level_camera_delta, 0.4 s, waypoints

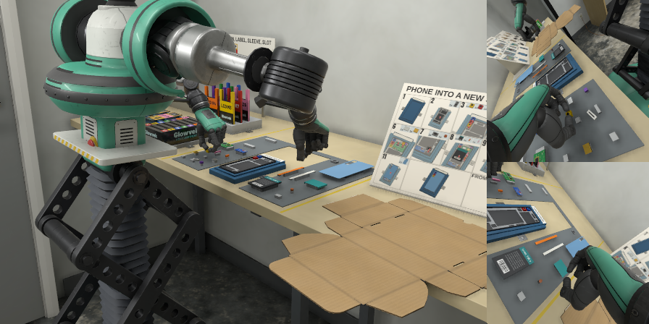R 155 427 1275, 1 100 1, 43 -1 90, 2, tips 17 34 107, 18 60 108, 6 43 75, -10 40 66, -21 39 60. L -111 496 1574, 0 100 1, -66 0 75, 2, tips 17 -34 106, 19 -58 108, 7 -44 65, -10 -41 59, -21 -40 53. Base. Camera 522, 0 32 95, 100 1 0

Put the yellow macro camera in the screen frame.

R500500500500500500501t500499500i500500500m500500500r501500500l500500500 L585490458500499500499t500496498i500503499m500499499r500499499l500500500 B500500500
